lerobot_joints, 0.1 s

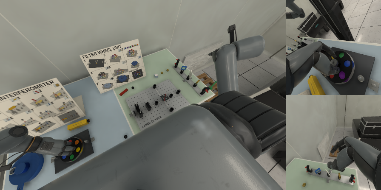R joints -24 28 44 134 16 -83 86, 337 -624 319, 64 -5 -77, -9 -100 -1, 19, tips 17 22 123, 26 71 125, 6 44 75, -13 40 66. L joints 53 96 -91 118 124 -56 -115, 306 343 62, 0 0 -100, 57 82 1, 33, tips 17 -22 124, 26 -71 125, 6 -71 125, -13 -40 66. Torso joints 796. Base. Head -28 60. Camera 109 -31 674, 44 -23 -87, -47 -88 0
{"right_j1.pos": -24.1, "right_j2.pos": 27.6, "right_j3.pos": 44.3, "right_j4.pos": 134.4, "right_j5.pos": 16.5, "right_j6.pos": -82.9, "right_j7.pos": 86.3, "right_grip.pos": 20, "right_thumb_x.pos": 16.8, "right_thumb_y.pos": 21.9, "right_thumb_z.pos": 123.4, "right_index_x.pos": 25.7, "right_index_y.pos": 71.0, "right_index_z.pos": 125.1, "right_middle_x.pos": 5.6, "right_middle_y.pos": 43.7, "right_middle_z.pos": 74.6, "right_ring_x.pos": -13.1, "right_ring_y.pos": 40.3, "right_ring_z.pos": 66.2, "left_j1.pos": 52.6, "left_j2.pos": 95.5, "left_j3.pos": -91.5, "left_j4.pos": 118.0, "left_j5.pos": 124.0, "left_j6.pos": -56.4, "left_j7.pos": -115.0, "left_grip.pos": 35, "left_thumb_x.pos": 17.1, "left_thumb_y.pos": -21.5, "left_thumb_z.pos": 123.7, "left_index_x.pos": 25.7, "left_index_y.pos": -71.3, "left_index_z.pos": 125.2, "left_middle_x.pos": 5.6, "left_middle_y.pos": -71.1, "left_middle_z.pos": 124.9, "left_ring_x.pos": -13.1, "left_ring_y.pos": -40.1, "left_ring_z.pos": 66.3, "t1.pos": 796.1, "forward.pos": 0.0, "left.pos": 0.0, "turn_left.pos": 0.0, "pan.pos": -28.2, "tilt.pos": 60.3}

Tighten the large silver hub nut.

{"right_j1.pos": -24.0, "right_j2.pos": 27.6, "right_j3.pos": 44.3, "right_j4.pos": 134.3, "right_j5.pos": 16.4, "right_j6.pos": -82.9, "right_j7.pos": 86.3, "right_grip.pos": 20, "right_thumb_x.pos": 16.8, "right_thumb_y.pos": 22.3, "right_thumb_z.pos": 123.4, "right_index_x.pos": 25.4, "right_index_y.pos": 71.1, "right_index_z.pos": 125.0, "right_middle_x.pos": 5.6, "right_middle_y.pos": 43.7, "right_middle_z.pos": 74.7, "right_ring_x.pos": -13.3, "right_ring_y.pos": 39.8, "right_ring_z.pos": 66.0, "left_j1.pos": 52.7, "left_j2.pos": 95.1, "left_j3.pos": -91.4, "left_j4.pos": 118.1, "left_j5.pos": 123.3, "left_j6.pos": -57.1, "left_j7.pos": -115.4, "left_grip.pos": 23, "left_thumb_x.pos": 17.1, "left_thumb_y.pos": -26.0, "left_thumb_z.pos": 123.7, "left_index_x.pos": 24.8, "left_index_y.pos": -65.2, "left_index_z.pos": 125.2, "left_middle_x.pos": 5.6, "left_middle_y.pos": -65.7, "left_middle_z.pos": 124.9, "left_ring_x.pos": -13.3, "left_ring_y.pos": -40.0, "left_ring_z.pos": 66.4, "t1.pos": 796.1, "forward.pos": 0.0, "left.pos": 0.0, "turn_left.pos": 0.0, "pan.pos": -28.2, "tilt.pos": 60.3}
